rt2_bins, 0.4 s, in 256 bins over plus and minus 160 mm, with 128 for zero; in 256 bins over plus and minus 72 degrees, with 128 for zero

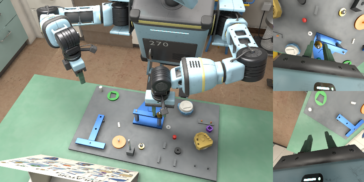R 412 -342 1084, 0 0 -100, 71 70 0, 43. L 474 17 1004, 1 0 -100, 10 -99 0, 32. Base. Camera 1042 96 1843, -61 -18 -77, -23 97 -5

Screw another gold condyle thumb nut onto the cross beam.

0 131 133 126 128 128 130 156 128 128 130 128 128 128 175 128 128 128
